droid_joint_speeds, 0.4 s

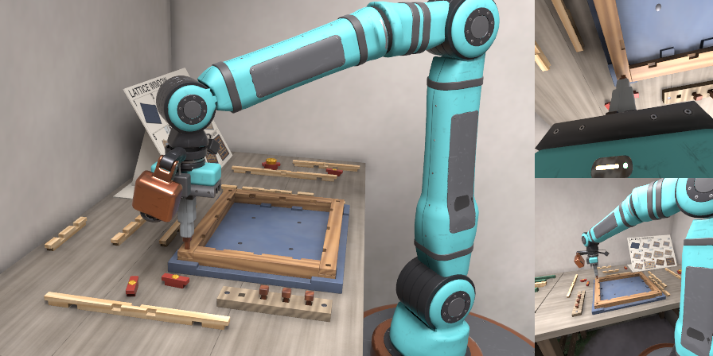R joints -26 0 109 0 71 -58, 585 255 876, 0 0 -100, -99 11 0, 0. Camera 398 1089 1264, 5 -95 -32, -100 -7 4

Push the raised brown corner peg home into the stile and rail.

[0.00, 0.02, 0.03, 0.00, -0.05, 0.00, 1.00]
